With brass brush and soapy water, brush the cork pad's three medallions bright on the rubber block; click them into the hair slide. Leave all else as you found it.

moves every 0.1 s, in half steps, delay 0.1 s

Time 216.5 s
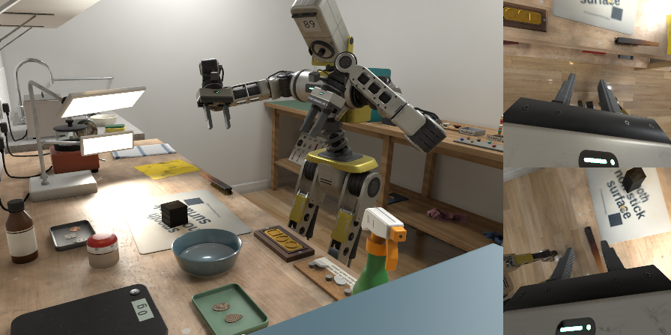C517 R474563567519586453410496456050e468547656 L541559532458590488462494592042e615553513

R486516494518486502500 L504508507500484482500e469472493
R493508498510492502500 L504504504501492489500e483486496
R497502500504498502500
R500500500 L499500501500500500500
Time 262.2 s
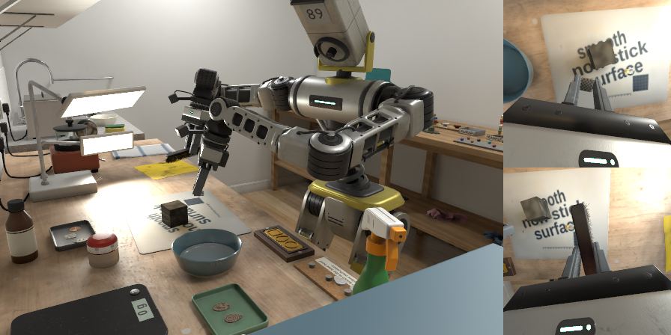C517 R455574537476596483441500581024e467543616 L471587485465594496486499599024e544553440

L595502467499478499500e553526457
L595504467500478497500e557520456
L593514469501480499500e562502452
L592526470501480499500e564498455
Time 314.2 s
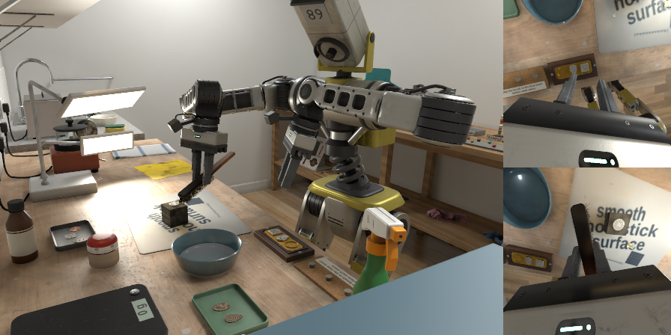C517 R471581478492599493416497554024e460542548 L523576470470595498493500600038e585528414

R524508402506482495500
R523508400506482495500
R521512405506484495500
R521518413504484496500
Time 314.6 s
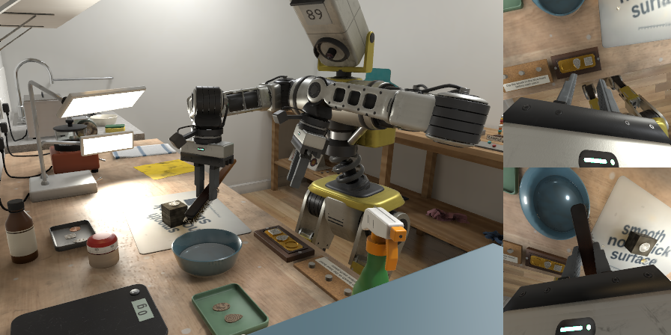C517 R476582457498600498410499543024e473539526 L525576469471596498493500600038e586528414

R516530431503486497500
R506552462
R499568487
R496564498
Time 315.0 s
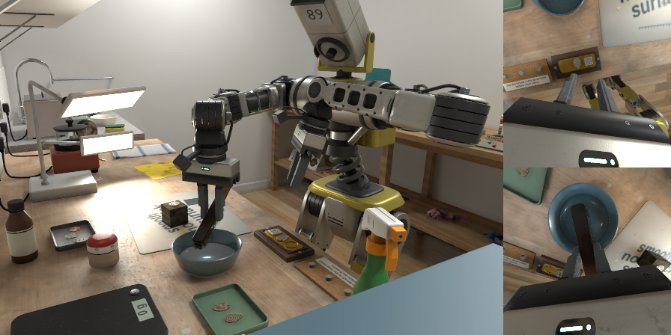C517 R479591445499600501407499536024e484541517 L525576469471596498493500600038e586528414

R500548500
R500524500
hold
hold
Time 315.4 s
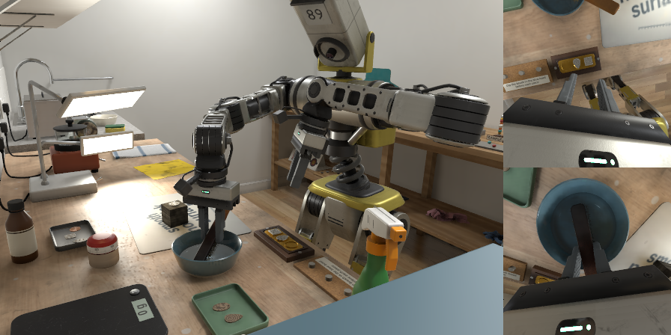C517 R479599445499600500407499536024e484545517 L525576469471596498493500600038e586528414

hold
R500478500
R500456500
R500436500
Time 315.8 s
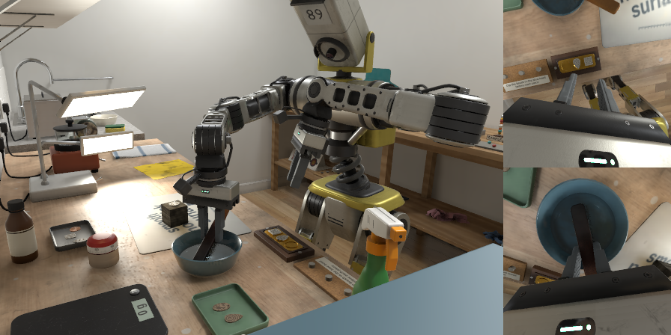C517 R479596445499600500407499536024e484542517 L525576469471596498493500600038e586528414

R498430504
R483436529496504501500
R466450555491510505500
R454472574488514505500
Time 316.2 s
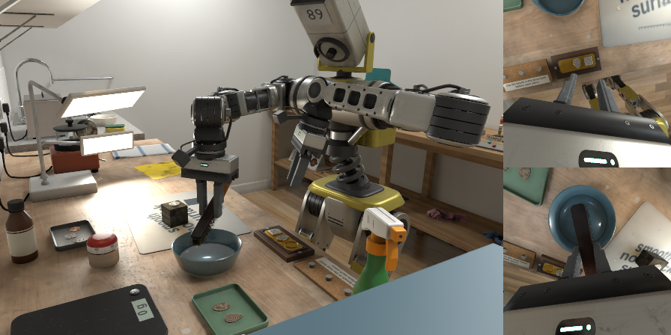C517 R477583449498600498407499538024e475537524 L525576469471596498493500600038e586528414

R451492583487516507500
R449504587488518508500
R448508588488518508500e449526601
R447510587488516508500
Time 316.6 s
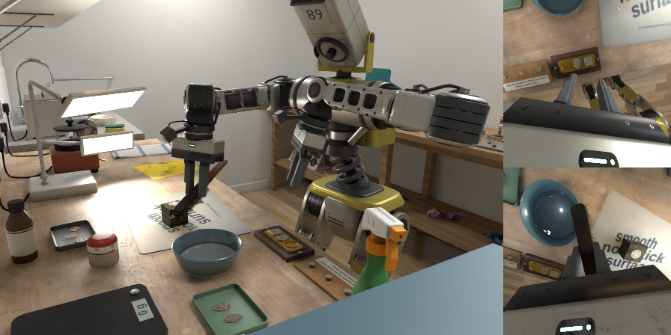C517 R466581467491599489413498549024e461541546 L525576469471596498493500600038e586528414

R447510587488516508500
R448510585488516508500
R448510585487516507500
R448510585487516507500
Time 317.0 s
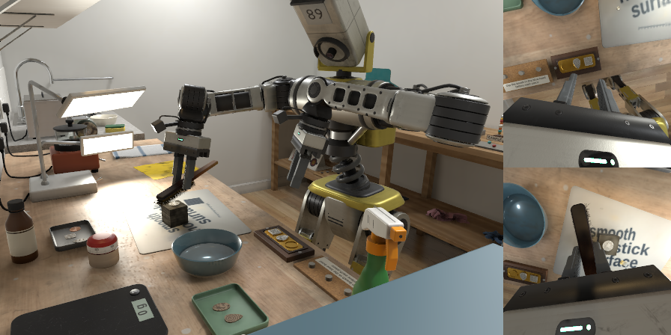C517 R455583486483597481420498559024e456545569 L525576469471596498493500600038e586528414

R451512583488514508500
R457520572491512508500
R468522554494510505500
R480514529 L500500500
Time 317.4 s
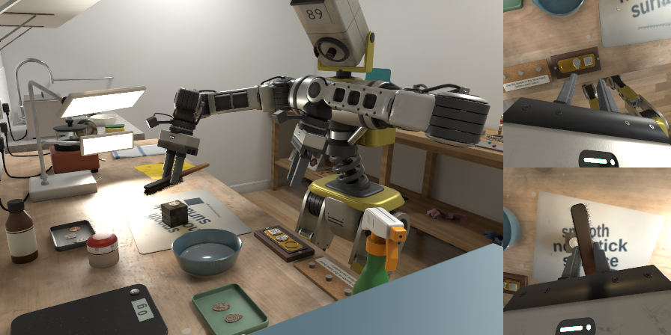C517 R445586502476594475426499567024e457547589 L525576469471596498493500600038e586528414

hold
R500500500500500500500
R501500499
R502500493
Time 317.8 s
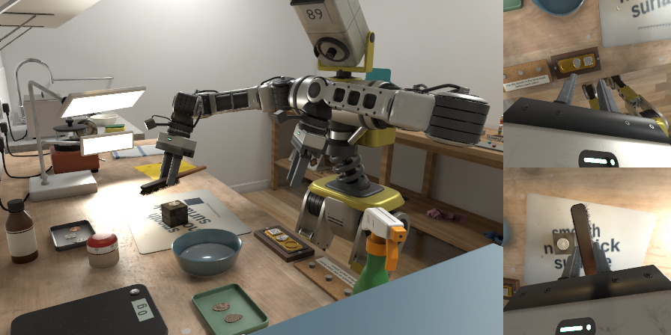C517 R443587505475593474427499568024e457547590 L525576469471596498493500600038e586528414

R504504463
R507508431
R511514417
R510518425499500501500
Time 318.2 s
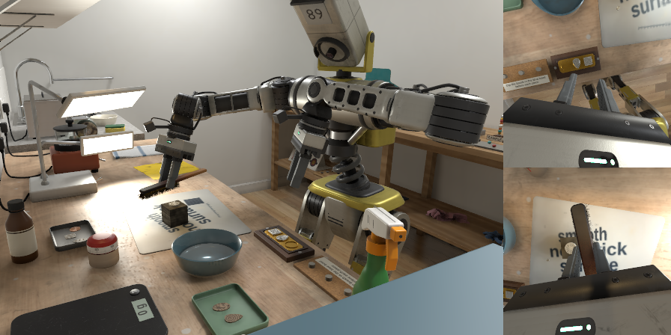C517 R444589495475593475427499568024e456548578 L525576469471596498493500600038e586528414

R506524456
R502530485
R500524500
R500512500
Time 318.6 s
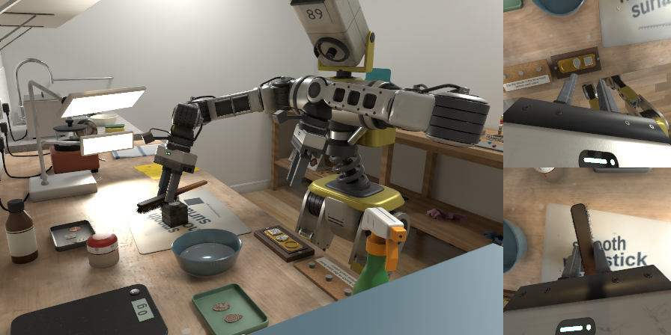C517 R446594486475593474427499568024e457551573 L525576469471596498493500600038e586528414

hold
hold
R519502521
R538500541
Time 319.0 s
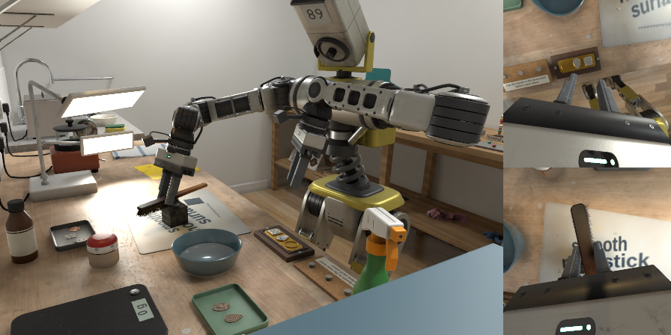C517 R446594487474593474427499568024e457551574 L525576469471596498493500600038e586528414

R546500550
R546500550e501496540
R545500549e501492540
R542498546
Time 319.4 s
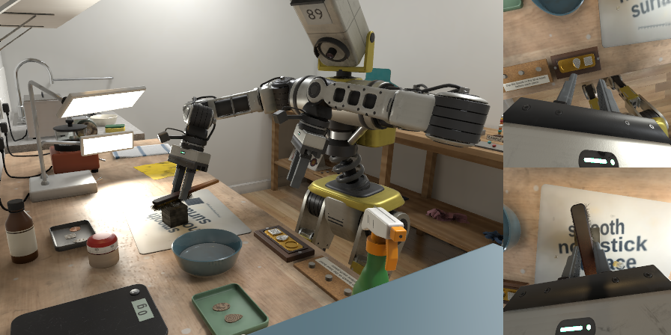C517 R455594497474593473427499568024e457551583 L525576469471596498493500600038e586528414

R527494529
R505488506
R469490466
R441498435
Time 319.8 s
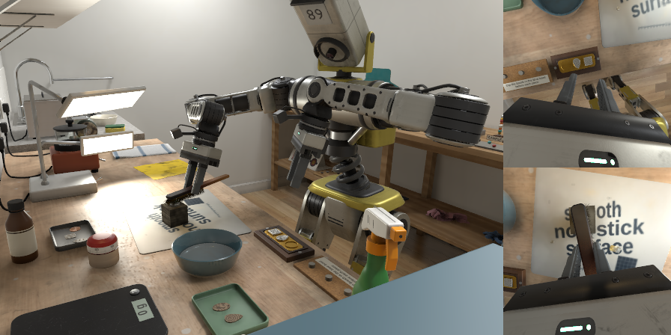C517 R459592501475593474427499568024e457550583 L525576469471596498493500600038e586528414

R431504428
R440508438
R465510464
R492510491
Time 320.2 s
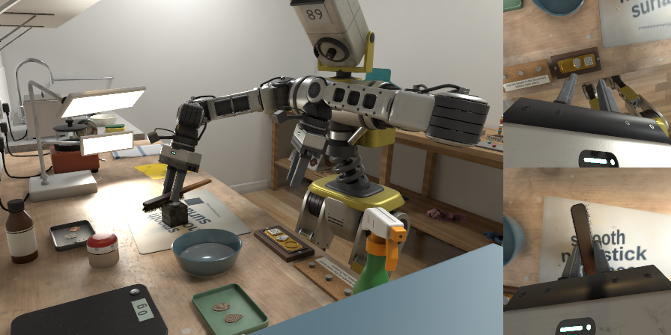C517 R446594487475593474427499568024e456550572 L525576469471596498493500600038e586528414

R519506521
R536502540
R545500549
R545500549
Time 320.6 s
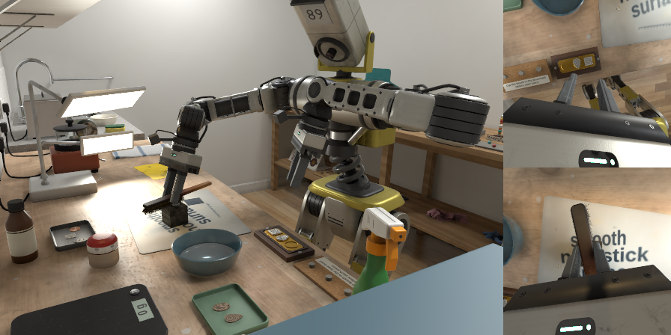C517 R450594492474593473427499568024e457551579 L525576469471596498493500600038e586528414

R546500547
R543498544
R527494529
R504488504
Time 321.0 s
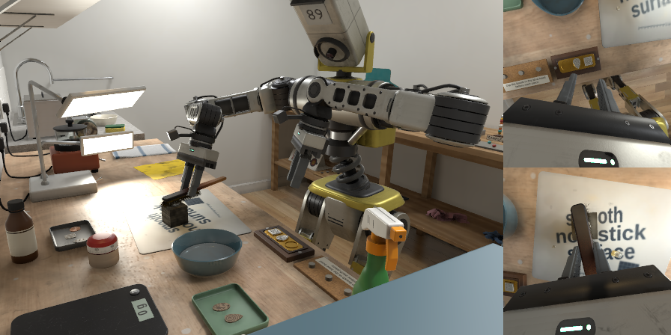C517 R460593501474593473427499568024e457551586 L525576469471596498493500600038e586528414

R468490465e494490470
R438498435e494492446
R431506428
R443508438
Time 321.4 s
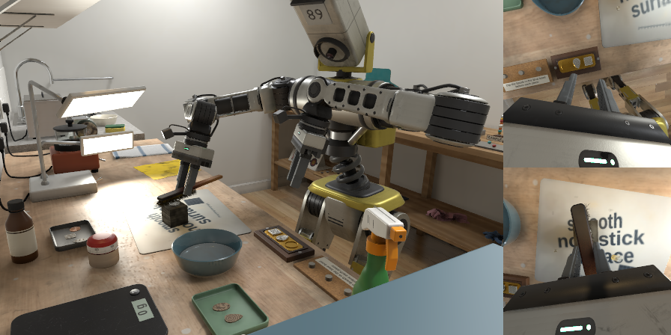C517 R451592493475593474427499569024e456550576 L525576469471596498493500600038e586528414

R468510465
R492510491
R518506519
R535502538
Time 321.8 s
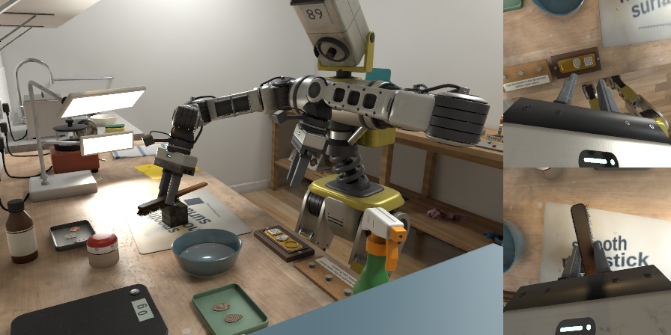C517 R446594487475593474427499568024e456551574 L525576469471596498493500600038e586528414

R543500547
R546500550
R546500550
R543498544
